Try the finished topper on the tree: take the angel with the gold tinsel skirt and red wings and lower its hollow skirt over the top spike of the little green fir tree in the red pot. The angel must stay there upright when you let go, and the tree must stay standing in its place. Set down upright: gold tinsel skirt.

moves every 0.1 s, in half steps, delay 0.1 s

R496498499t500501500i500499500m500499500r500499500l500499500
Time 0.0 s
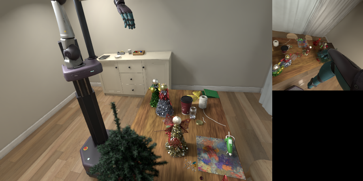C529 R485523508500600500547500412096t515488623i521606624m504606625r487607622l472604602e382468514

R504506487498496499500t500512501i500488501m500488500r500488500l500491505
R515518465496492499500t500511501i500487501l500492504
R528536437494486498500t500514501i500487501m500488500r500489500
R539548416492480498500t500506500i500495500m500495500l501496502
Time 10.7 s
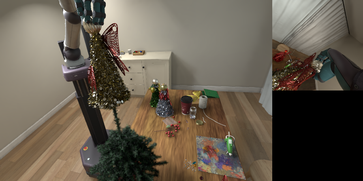C529 R470505355508592461574469441041t515518624i521573626m504574626r488567622l472569609e416496467

R495500503
hold
hold
hold
R497518503e498496506
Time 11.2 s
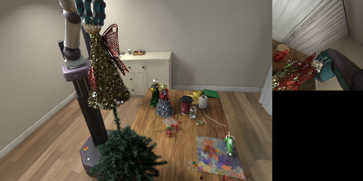C529 R470505355508592461574469441041t515518624i521573626m504574626r488567622l472569609e416495468

R497542503e503490518
R496568505e508484528
R496586507e512486529
R498598508e511490524
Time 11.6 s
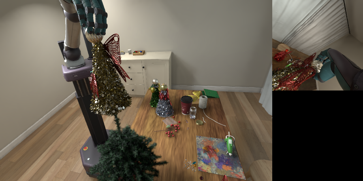C529 R470512355508592461574469441041t515518624i521573626m504574626r488567622l472569609e416494470

R496604505e509494518
R495604503e508498509
R495604503e508502502
R495598503e506506495
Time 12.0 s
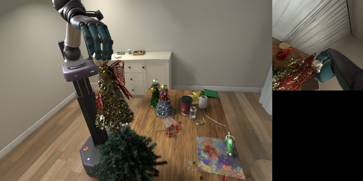C529 R470530356508592461574469441041t515518624i521573626m504574626r488567622l472569609e418492474

R495590503e502506492
R497574501
R496556501
R496540501
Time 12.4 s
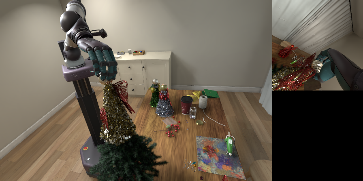C529 R470545356508592461574469441041t515518624i521573626m504574626r488567622l472569609e418492474

R495530503
hold
R497508503
hold
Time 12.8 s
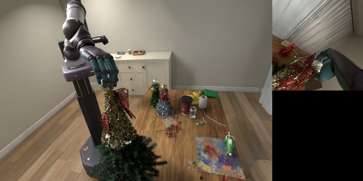C529 R470550356508592461574469441041t515518624i521573626m504574626r488567622l472569609e418493473

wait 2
Rt500509499i499494499m501496499
Rt500503500i500498500m500499500
Rt500499500i500501500m500501500r500501500l500501500
Rt500497500i500503500m500503500r500504500l500504500
Rt500495500i500505500m500505500r500506500l500506500
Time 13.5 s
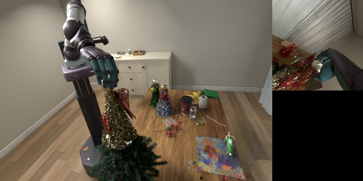C529 R470550356508592461574469441043t515517625i521575626m504575626r488568622l472569609e418493473

Rt500487499i500514499m500513499r500516500l500517501
Rt500490500i500511500m500511500l501515501
Rt500494500r500513500
Rm500502500r500507500l500504499
